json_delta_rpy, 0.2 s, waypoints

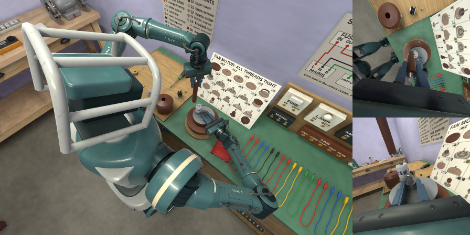R 449 -54 132, 29 95 -7, 96 -29 0, 26. L 437 21 336, -1 0 -100, 82 -58 0, 23. Base. Camera -10 -288 928, 36 37 -85, 67 -74 -3

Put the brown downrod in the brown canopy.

{"right": {"position": {"x": 0.2, "y": 0.1, "z": -0.2}, "rotation": {"roll": 0.0, "pitch": -0.1, "yaw": -0.1}, "grip": 0.14}, "left": {"position": {"x": -11.7, "y": 46.7, "z": -0.1}, "rotation": {"roll": 0.0, "pitch": 0.0, "yaw": -18.7}, "grip": 0.10}}
